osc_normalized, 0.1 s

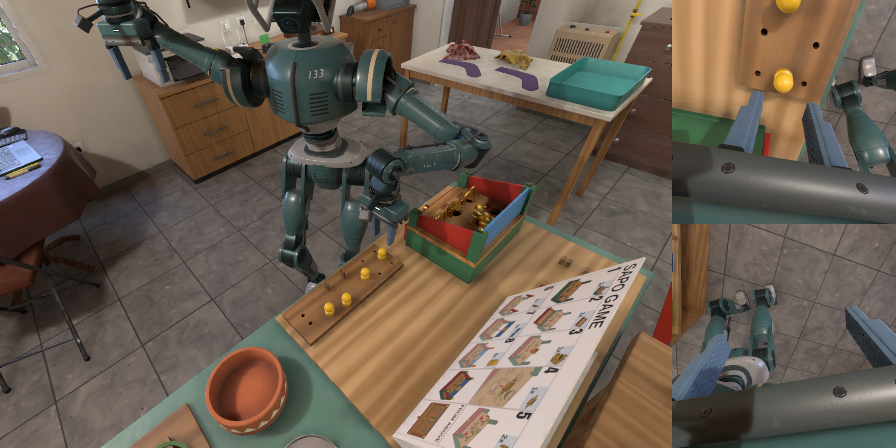R 328 -318 444, 0 0 -100, 0 -100 0, 110. L 413 316 105, -1 1 -100, -49 -87 0, 38. Base. Camera 1014 422 712, -69 -26 -68, -30 95 -7

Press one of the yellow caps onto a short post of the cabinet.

[0.000, 0.000, 0.000, 0.000, 0.000, 0.000, -1.00, 0.007, 0.000, -0.038, 0.000, 0.000, 0.000, 0.30, 0.000, 0.000, 0.000]
